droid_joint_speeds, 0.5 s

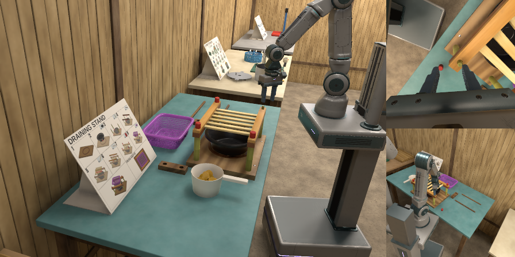R joints 21 5 26 136 -4 39 69, 378 22 227, 0 0 -100, 88 48 0, 44. Torso joints 532. Base. Camera 728 1535 771, 0 -90 -43, -100 -2 4

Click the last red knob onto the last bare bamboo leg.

[0.15, 0.38, -0.29, 0.11, -0.26, -0.47, -0.21, 0.60, 0.000, 0.000, 0.000, 0.000]
